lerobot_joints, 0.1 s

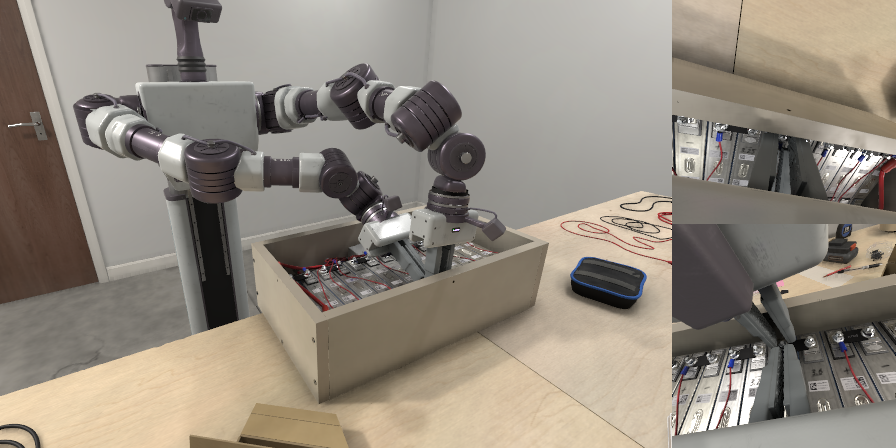R joints 77 -23 -87 52 -42 -67 -54, 670 234 108, 87 5 -49, 6 -100 0, 4. L joints 102 10 -133 32 -69 45 -61, 690 235 103, 6 -13 -99, 2 -99 13, 14. Torso joints 651. Camera 1075 -174 443, -81 46 -38, 49 87 -1
{"right_j1.pos": 77.3, "right_j2.pos": -23.2, "right_j3.pos": -87.4, "right_j4.pos": 51.5, "right_j5.pos": -42.1, "right_j6.pos": -66.6, "right_j7.pos": -53.7, "right_grip.pos": 4, "left_j1.pos": 102.1, "left_j2.pos": 10.5, "left_j3.pos": -132.8, "left_j4.pos": 32.3, "left_j5.pos": -68.7, "left_j6.pos": 45.3, "left_j7.pos": -60.7, "left_grip.pos": 13, "t1.pos": 651.2}

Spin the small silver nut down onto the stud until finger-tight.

{"right_j1.pos": 77.3, "right_j2.pos": -23.4, "right_j3.pos": -87.4, "right_j4.pos": 51.0, "right_j5.pos": -42.0, "right_j6.pos": -66.4, "right_j7.pos": -53.9, "right_grip.pos": 0, "left_j1.pos": 102.6, "left_j2.pos": 12.7, "left_j3.pos": -128.0, "left_j4.pos": 36.0, "left_j5.pos": -70.4, "left_j6.pos": 40.1, "left_j7.pos": -60.5, "left_grip.pos": 12, "t1.pos": 651.1}
